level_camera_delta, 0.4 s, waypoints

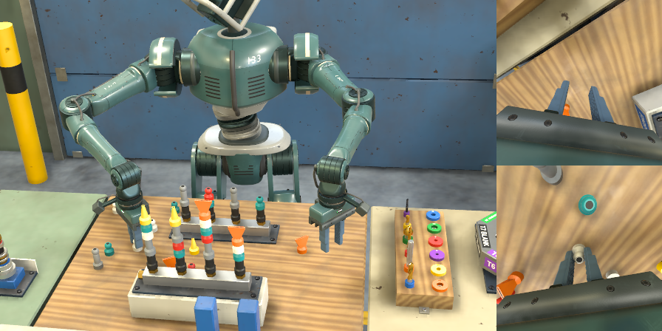R -367 1151 1572, -1 100 0, -54 -1 84, 19. L 146 1074 1422, -1 100 0, -78 -1 -63, 36. Base. Camera 1179, -3 51 86, 100 6 0

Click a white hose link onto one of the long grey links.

R503473502500500500497 L500500500500500500500 B500500500
